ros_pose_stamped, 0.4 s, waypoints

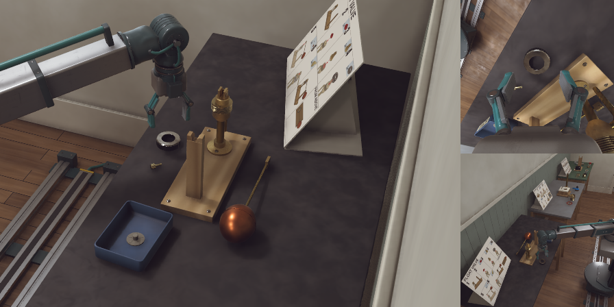R 604 539 75, 0 0 -100, 76 65 0, 73. Camera 1102 -753 1092, -20 75 -63, 95 30 5
pose: {position: {x: 0.6038, y: 0.5386, z: 0.0754}, orientation: {x: 0.415, y: 0.910, z: 0.000, w: 0.000}}
gripper: {position: 0.0733}

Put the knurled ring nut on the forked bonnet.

pose: {position: {x: 0.6026, y: 0.5391, z: 0.0140}, orientation: {x: 0.383, y: 0.924, z: 0.000, w: 0.000}}
